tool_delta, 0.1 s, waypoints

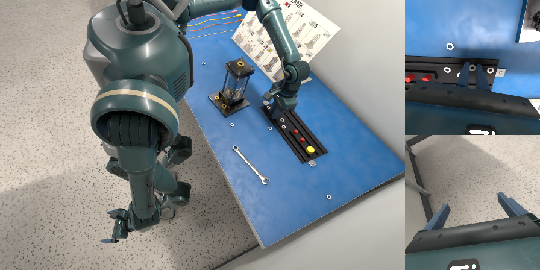R -344 1090 188, -82 57 1, 1 0 100, 110. L 339 643 538, 2 100 0, -24 0 97, 14. Base. Camera 1568, 7 84 55, 100 -9 0

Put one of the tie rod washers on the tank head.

R500500500500500500500 L501500503500501500497 B500500500
